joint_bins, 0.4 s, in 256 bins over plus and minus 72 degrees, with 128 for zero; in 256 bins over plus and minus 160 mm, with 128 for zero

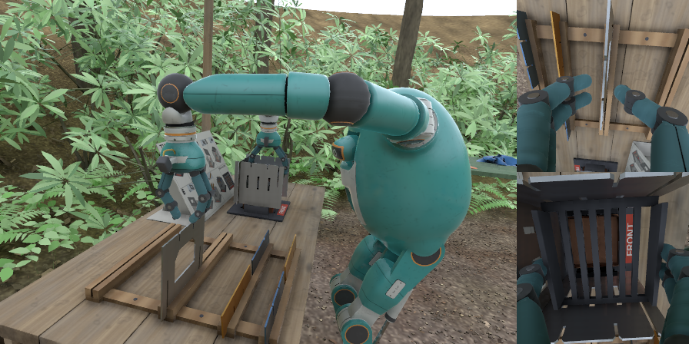R joints 103 47 -78 108 95 -94 -88, 414 -88 167, -5 -15 -99, -99 15 3, 123, tips 0 -71 146, 12 69 147, -12 69 147. L joints 97 76 -81 60 -78 91 -5, 553 480 200, -7 1 -100, 98 -17 -7, 25, tips 0 22 145, 12 -20 146, -12 -20 146. Torso joints 449. Base. Camera 374 1049 448, 6 -96 -25, -99 -8 6

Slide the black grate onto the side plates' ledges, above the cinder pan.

121 125 121 128 118 136 130 218 128 128 128 128 128 128 128 128 128 128 128 128 128 128 128 128 52 128 128 128 128 128 128 128 128 128 128 128 128 128
